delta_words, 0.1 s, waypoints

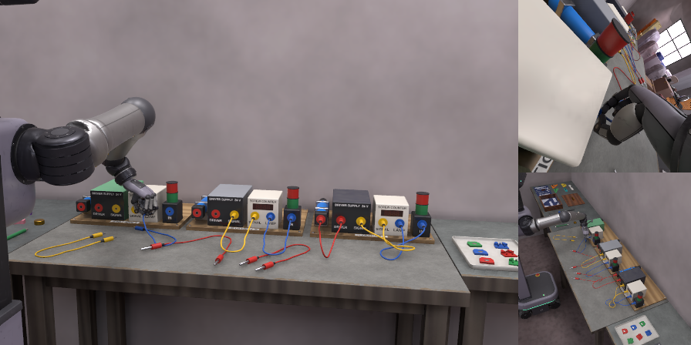R -327 426 1511, 0 100 2, 95 0 -31, 0, tips 13 31 90, 16 44 92, 6 38 52, -8 36 47. Base. Camera 469, 0 19 98, 100 -1 0

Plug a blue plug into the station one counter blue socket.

R right 1 away 5 tipaway 0 open 1t503512494i502490493m500500500r500500500 B500501500
